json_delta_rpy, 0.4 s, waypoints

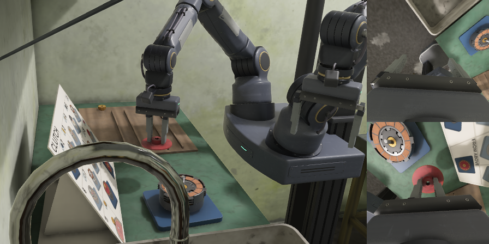R 466 99 149, 0 0 -100, 89 -45 0, 28. L 178 422 280, 0 0 -100, 71 -70 0, 110. Base. Camera 708 1115 611, -28 -89 -37, -96 28 6

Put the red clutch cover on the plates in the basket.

{"right": {"position": {"x": -37.7, "y": 125.5, "z": -7.3}, "rotation": {"roll": 0.3, "pitch": -0.1, "yaw": 0.0}, "grip": 0.00}, "left": {"position": {"x": 0.0, "y": -0.1, "z": 0.0}, "rotation": {"roll": 0.0, "pitch": -0.1, "yaw": 0.0}}}
